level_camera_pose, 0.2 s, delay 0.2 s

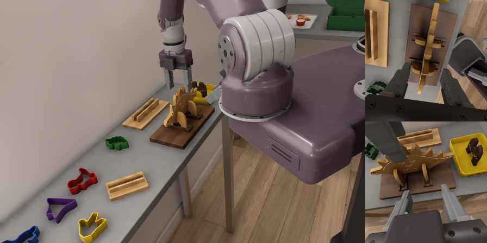R 52 506 930, -65 67 35, 47 0 88, 56. L -60 473 945, 0 100 1, 89 0 -46, 56. Base. Camera 630, -6 54 84, 99 10 0
R513626482435567535547500588056 L485618486500600501589500454056 B500500500

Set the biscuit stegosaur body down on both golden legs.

L488602485500600500589500454069
